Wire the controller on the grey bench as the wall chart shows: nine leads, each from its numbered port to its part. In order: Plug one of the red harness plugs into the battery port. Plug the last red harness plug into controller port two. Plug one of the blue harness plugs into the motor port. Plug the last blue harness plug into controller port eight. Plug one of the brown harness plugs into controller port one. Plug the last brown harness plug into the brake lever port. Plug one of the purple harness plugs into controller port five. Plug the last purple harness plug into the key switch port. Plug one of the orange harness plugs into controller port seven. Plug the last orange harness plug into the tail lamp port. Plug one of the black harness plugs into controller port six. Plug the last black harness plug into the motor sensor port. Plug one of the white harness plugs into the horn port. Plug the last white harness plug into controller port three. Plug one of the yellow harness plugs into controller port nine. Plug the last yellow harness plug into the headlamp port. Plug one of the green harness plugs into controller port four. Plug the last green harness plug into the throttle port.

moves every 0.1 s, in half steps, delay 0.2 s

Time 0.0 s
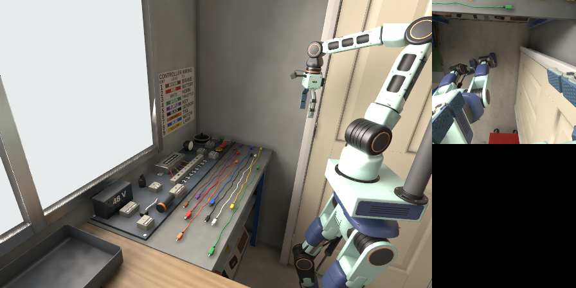C524 R602581530500600500511500599138e661495466

hold
B504498496
B513492485
B526485470
B537477456
B545472447
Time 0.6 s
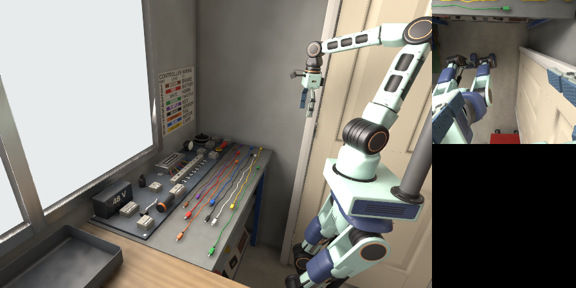C524 R601581533500600501514499599138e659495467

B548470444
B548470443
B544472447
B537477456
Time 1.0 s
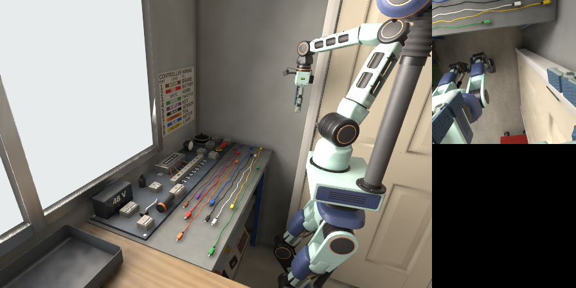C524 R597581552500600500529500596138e646495477

B527483468
B514491483
hold
hold
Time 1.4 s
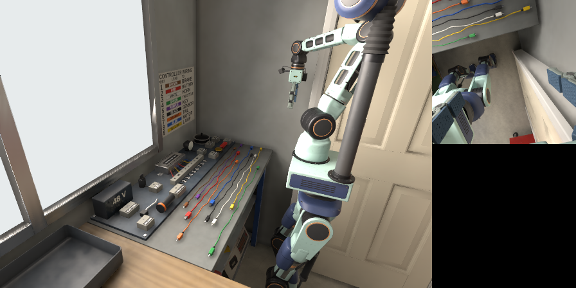C524 R596581567500600500541500591138e634495488

hold
hold
hold
hold
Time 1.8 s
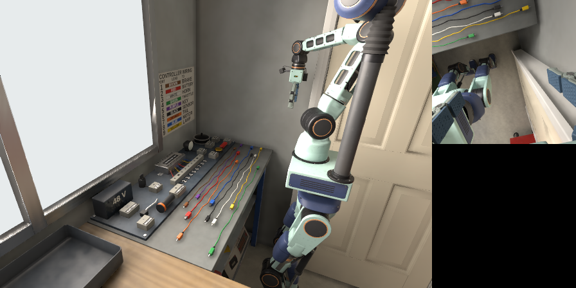C524 R597581567500600500541500591138e634495488

R481500482502508497460
R457500463503516492460
R434498444504524488460
R419496431505530486460e462484481
R408496422502532487460e461486490
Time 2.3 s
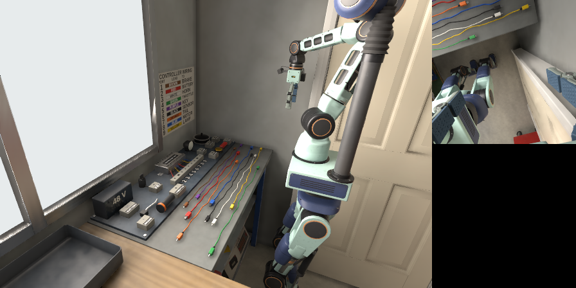C524 R591581561504600502548496587128e629493484

R402494417498534489460e452484499
R398494415495534489460e445484506
R398494415493534493461e445486516
R398492415492534494500e445488523
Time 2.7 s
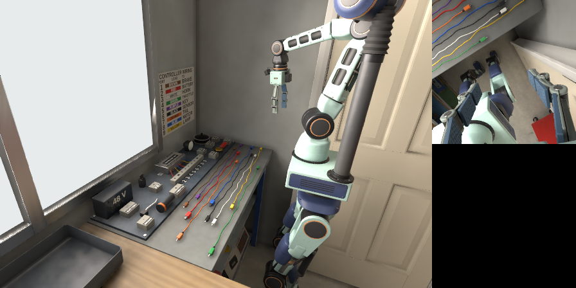C524 R573580547514599502566489575079e622490483

R399490418491534496500e437488517
R399490418488534496500e428490506
R399488418486534500500
R397486416483534500500
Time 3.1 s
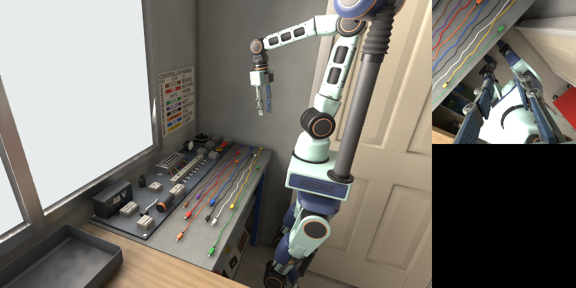C524 R551578529519598494582487556040e609487486

R399486420482534502500
R401486422482534502500
R399486420479534502500
R401488419477534506500
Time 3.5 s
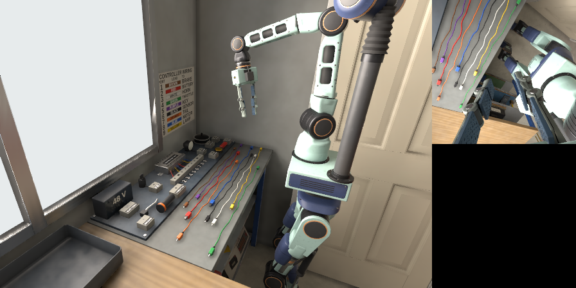C524 R529576511518596479594490534040e592486486

R401490422475534507500
R404494421475534507500
R402502420473534508500
R405512419472534509500
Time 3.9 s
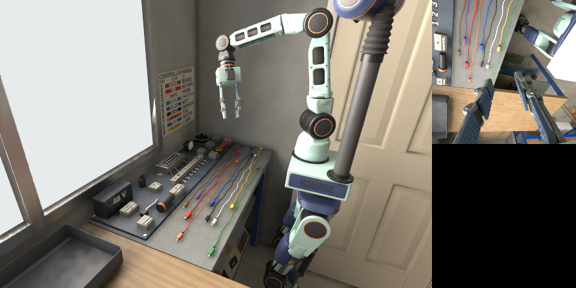C524 R508573494508592461599496510040e579488484

R413522422472534509500
R417538423469534510500
R419554427469534510500
R436566438472530509500
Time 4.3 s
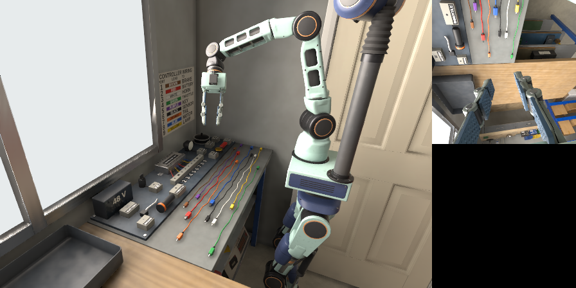C524 R485577475490581442598500483040e567491483

R455570452476526510500e458516490
R472560471484520509500
R484546484491512506500
R493524495495506504500
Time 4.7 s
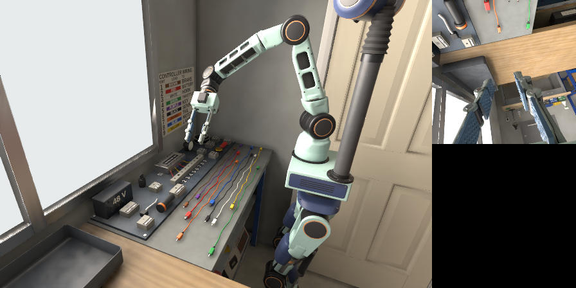C524 R474592462473567431593499463040e557494481

hold
R500500500
hold
hold
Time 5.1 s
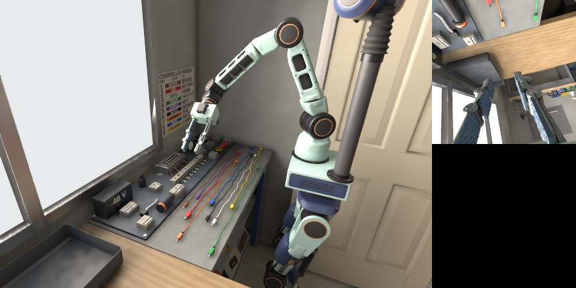C524 R472596461469564430591500460040e556495481

hold
R500502500
R500510500e502510501
R500520500e502522501
R500530500e503532499
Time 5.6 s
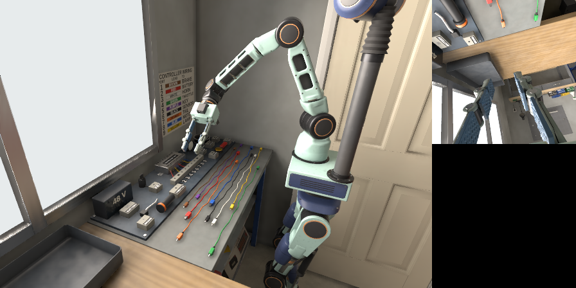C524 R472597461469564430591500460040e556496481

R500540500e500540500
R500550500e497544501
R500554500e493546500
R500546500e496542499
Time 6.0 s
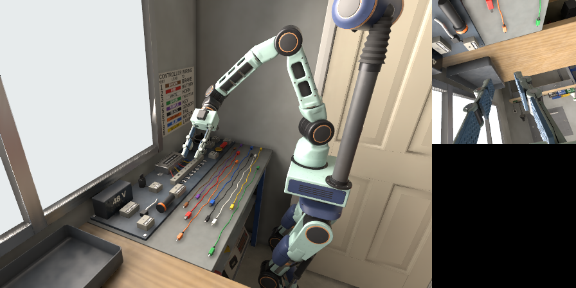C524 R472604461469564430591500460040e556502481

R500540500e500540500
R500540500e502540501
R500538500e503540499
R500538500e503540499
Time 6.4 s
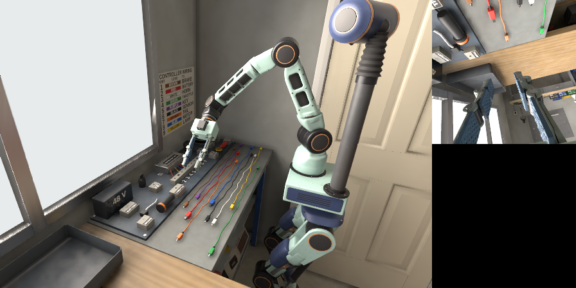C524 R472615461469564430591500460040e555511481

R500540500e500540500
R500542500e500540500
R500542500e500540500
R500538500e503540499
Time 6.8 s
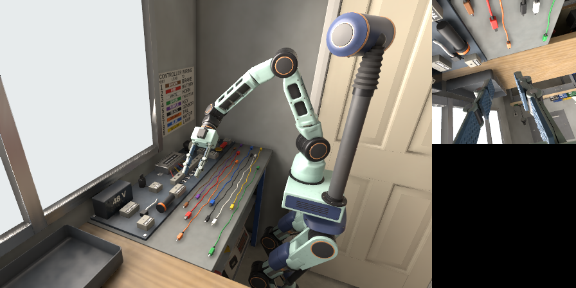C524 R472624461469564430591500460040e555520481

R500540500e501542498
R500540500e500540500
R500540500e500540500
R500540500e502540501
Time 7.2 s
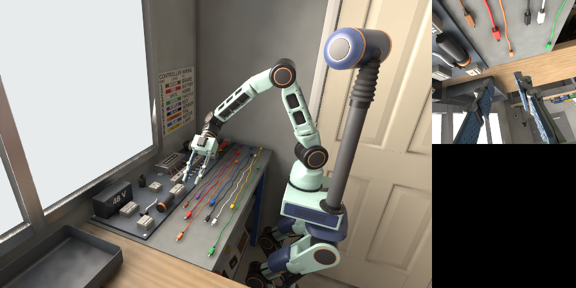C524 R472633461469564430591500460040e555530481

R500540500e502540501
R500542500e500542500
R500538500e501540498
R500532500e506538499
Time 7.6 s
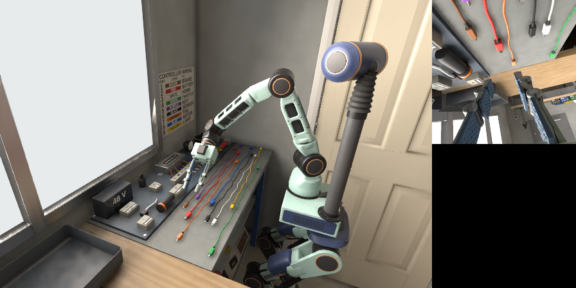C524 R472642461469564430591500460040e555538482

R500522500e507532500
R500512500e506516499
hold
hold
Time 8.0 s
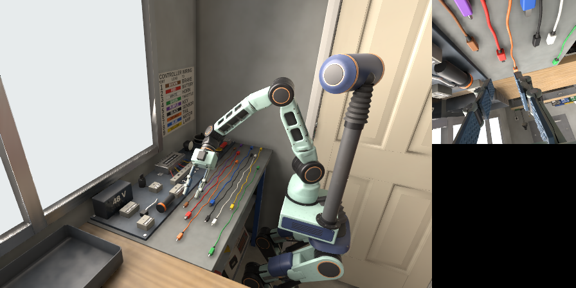C524 R472648461469564430591500460040e556546481

hold
hold
R499504497500500500486
R498522489
R495542479500502500500
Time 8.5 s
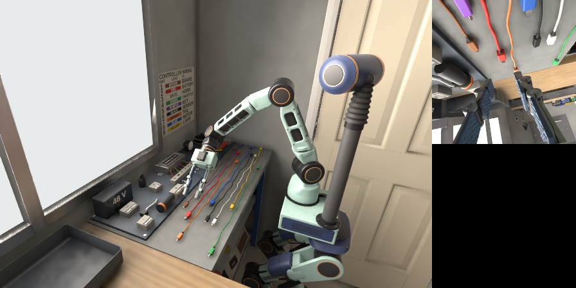C524 R472648461469564430591500460039e556547481

R491552474
R493550475500502500500
R494540484
R498530492
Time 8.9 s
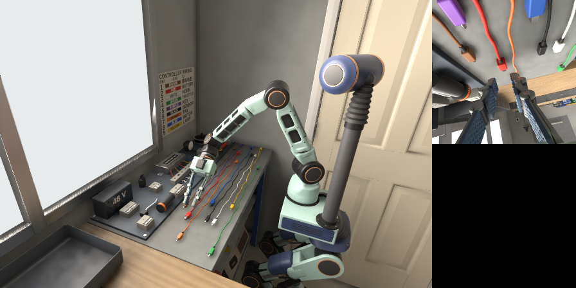C524 R471658456469564430591500459026e550550480

R499520497
R500514500
hold
hold
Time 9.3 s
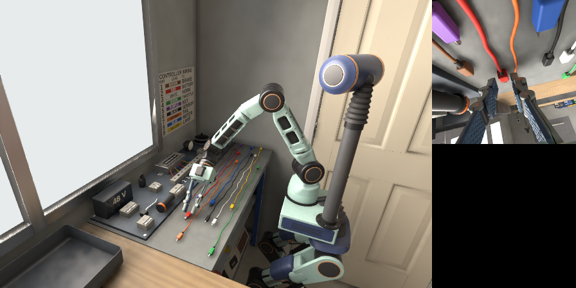C524 R470663455468564430591500458026e547552480

hold
R500500500500500500474
hold
hold
hold
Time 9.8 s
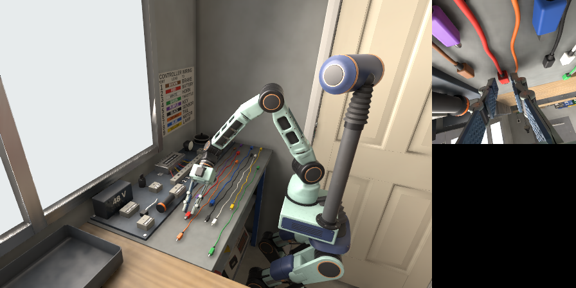C524 R471663455468564430591500458021e547552480

hold
hold
hold
hold
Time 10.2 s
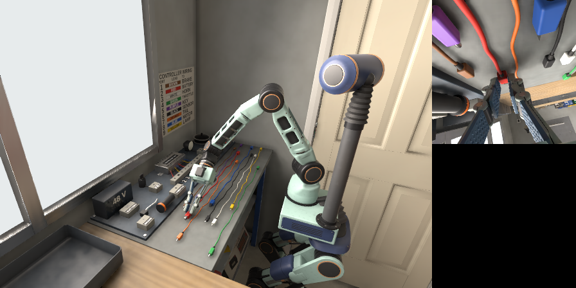C524 R471663455468564430591500458016e547552480

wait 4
R501490503502496501500
R500476507506492502500
R498458510513480502500
R494446513520466502500
R488438514529456503500
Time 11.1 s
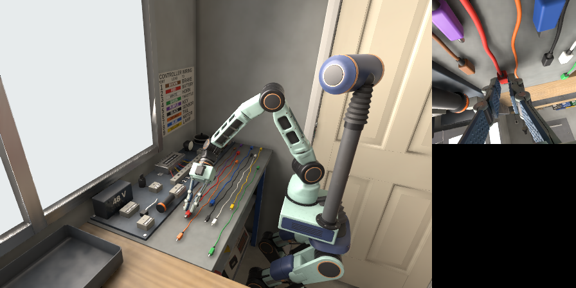C524 R470661455470565431592501461016e548551480

R485432514535450505500
R485432511536448508500
R483432510538446509500
R482434509536448511500e488510472
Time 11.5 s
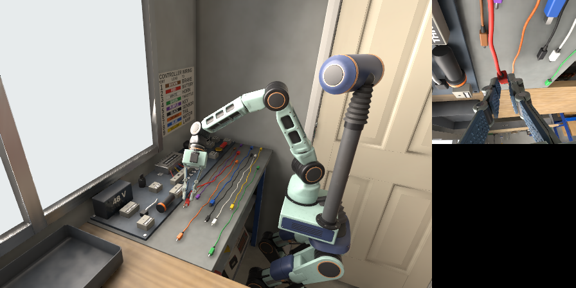C524 R468645459491581442599510497016e550550477

R477434508538450512500
R474440506537450513500
R471440507536448515500
R468448507533448516500
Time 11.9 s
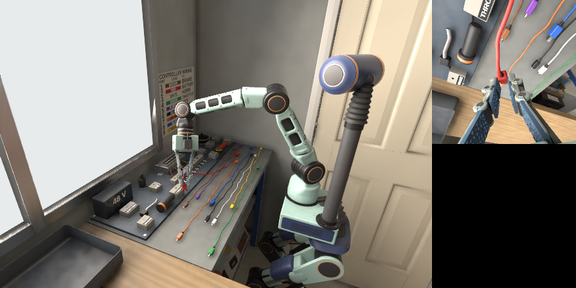C524 R464632461501593462593512533016e548552472

R464454507532448517500
R458462508531448519500
R455470508530450521500
R451478507527448521500
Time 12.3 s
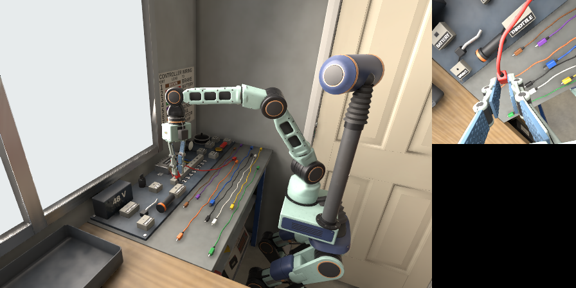C524 R457620462500599488571508570016e545555468

R451486507524448522500
R448492508521446522500
R450496509517446521500
R449500511512444521500
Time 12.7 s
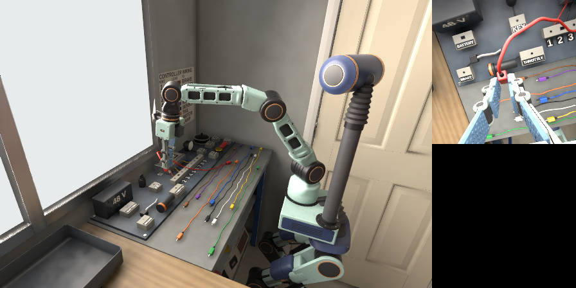C524 R445615465484598508533498594016e544556465

R449506511510444521500
R450512509507444522500
R451516507504444519500
R452522506497444518500
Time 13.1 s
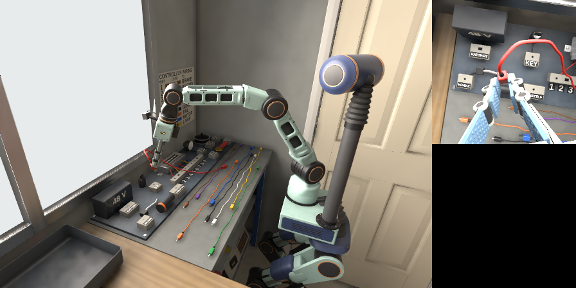C524 R435615467468595507497491600016e545555467

R453530501494442515500
R457536499490442515500
R460542494485442511500
R464548492482442509500
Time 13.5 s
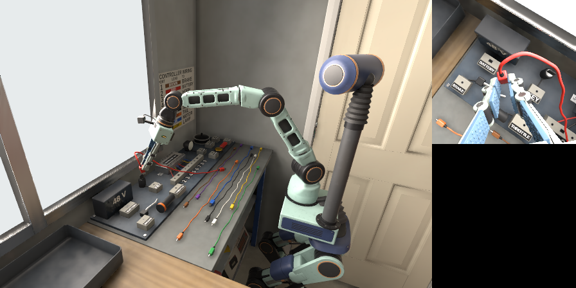C524 R423621468456589488452488587016e541556478

R468550490478444507500
R472550488478450504500
R475550487479456502500
R480548484482468502500
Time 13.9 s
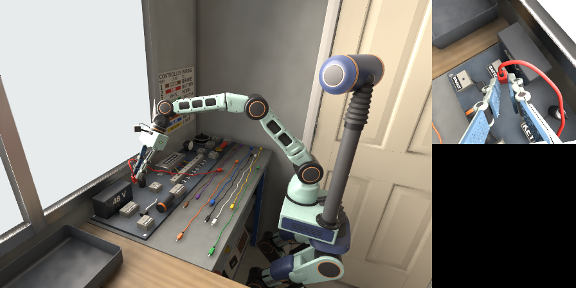C524 R417630466461584462423493564016e531565488

R484544484487480501500
R489532485493490500500
R492522490497496501500
R496510495
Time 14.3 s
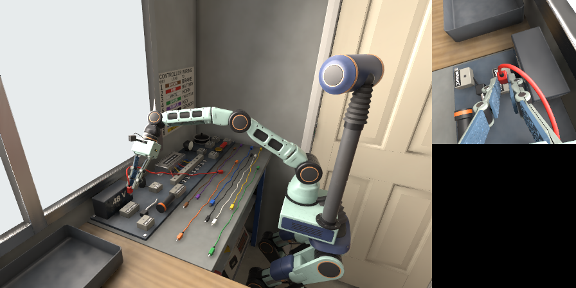C524 R412641463473578443410499543016e519582496

R499502497
hold
hold
hold
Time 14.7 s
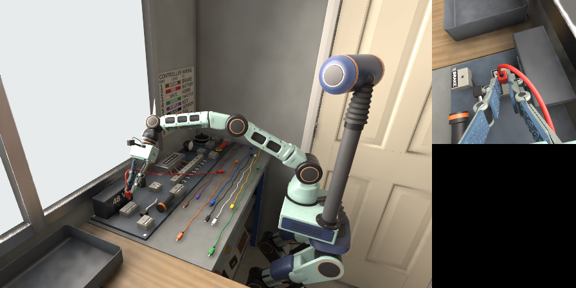C524 R411644461474577442409500541016e517585495

hold
R498510496
R495520494
R494526491
R494524491501498498500
R495520489
